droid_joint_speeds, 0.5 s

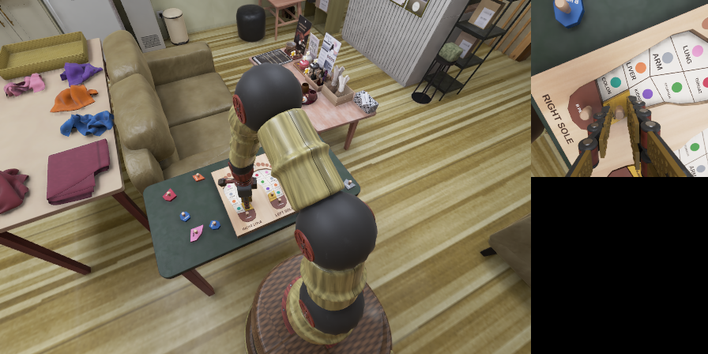R joints 3 18 39 102 -1 20 112, 499 -22 61, 0 -1 -100, 91 -41 1, 21. Torso joints 287. Base. Camera 41 155 967, 49 -28 -83, -50 -87 0

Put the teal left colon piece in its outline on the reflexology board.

[0.15, -0.02, -0.07, -0.04, 0.01, 0.14, -0.20, 0.79, 0.000, 0.000, 0.000, 0.000]
